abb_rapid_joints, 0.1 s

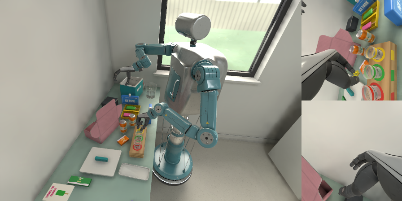R joints 85 32 -92 127 -157 97 -65, 477 -79 375, 40 18 -90, 89 -31 33, 66, tips 15 6 124, 21 88 125, 4 87 126. L joints 3 41 -36 130 11 -64 -3, 367 186 165, 31 26 -91, -66 75 -1, 3, tips 15 -34 124, 16 -59 126, 7 -44 66. Torso joints 455. Base. Camera 428 830 837, -15 -81 -57, -99 16 4
T_ROB_R: MoveAbsJ [85.0,32.0,-91.9,127.4,-156.6,96.7,-65.1], vmax, fine, tool0;
T_ROB_R: g_MoveTo 66.2;
T_ROB_R: Set_thumb [15.0,6.1,124.4];
T_ROB_R: Set_index [21.2,87.7,125.4];
T_ROB_R: Set_middle [4.4,87.0,125.6];
T_ROB_L: MoveAbsJ [3.0,41.5,-35.7,129.9,11.1,-63.6,-3.0], vmax, fine, tool0;
T_ROB_L: g_MoveTo 2.8;
T_ROB_L: Set_thumb [15.4,-34.0,124.0];
T_ROB_L: Set_index [15.6,-59.2,125.7];
T_ROB_L: Set_middle [6.8,-44.2,66.5];
Set_torso [454.5];
Set_base [0.0,0.0,0.0];

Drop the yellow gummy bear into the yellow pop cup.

T_ROB_R: MoveAbsJ [85.0,32.0,-91.9,127.4,-156.6,96.6,-65.1], vmax, fine, tool0;
T_ROB_R: g_MoveTo 66.7;
T_ROB_R: Set_thumb [15.2,6.6,124.4];
T_ROB_R: Set_index [21.2,87.9,125.4];
T_ROB_R: Set_middle [4.4,87.2,125.7];
T_ROB_L: MoveAbsJ [7.5,35.3,-42.3,128.7,10.2,-66.1,-7.5], vmax, fine, tool0;
T_ROB_L: g_MoveTo 0.0;
T_ROB_L: Set_thumb [16.1,-38.0,123.0];
T_ROB_L: Set_index [16.0,-55.5,124.6];
T_ROB_L: Set_middle [6.8,-43.5,67.3];
Set_base [0.0,-0.1,0.0];
